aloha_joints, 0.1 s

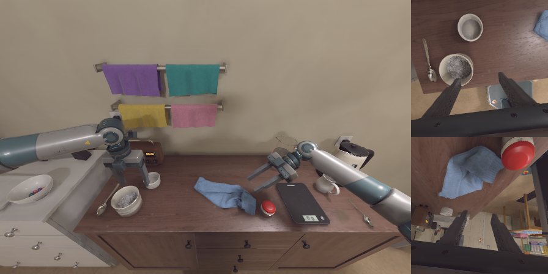R joints 46 56 -49 99 119 -77 109, 527 -216 275, -19 79 -58, -98 -21 4, 56. L joints 89 58 -89 121 -91 90 -116, 509 299 306, 0 0 -100, 1 -100 0, 89. Torso joints 751. Base. Head 0 35. Camera 143 0 801, 82 0 -58, 0 -100 0
[1.545, 1.011, -1.561, 2.115, -1.589, 1.567, -2.033, 0.70, 0.801, 0.969, -0.852, 1.724, 2.071, -1.350, 1.904, 0.43, 0.751, 0.000, 0.000, 0.000, 0.000, 0.610]

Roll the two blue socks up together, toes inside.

[1.544, 1.012, -1.561, 2.115, -1.590, 1.566, -2.033, 0.70, 0.902, 0.976, -0.942, 1.797, 1.942, -1.367, 2.114, 0.43, 0.752, 0.000, 0.000, 0.000, -0.002, 0.610]
